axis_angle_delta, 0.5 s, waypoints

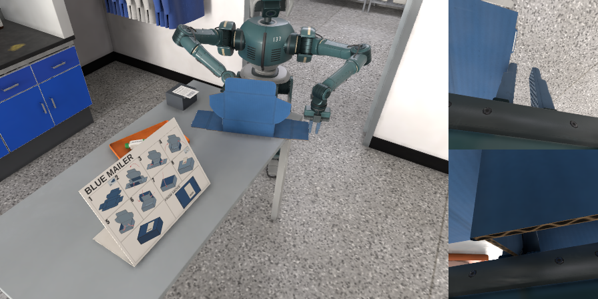R 521 -127 18, 50 1 -87, -2 100 0, 2. L 492 287 8, 0 1 -100, -1 100 1, 20. Base. Camera 1785 124 964, -74 -15 -66, -20 98 0

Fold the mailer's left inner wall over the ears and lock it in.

right position: 0.0 0.1 -1.3; rotation: -0.01 0.42 0.91 0.5; gripper: 0.1
left position: 0.2 -1.0 1.1; rotation: -0.23 0.87 0.44 0.1
base: 0.0 0.0 0.0
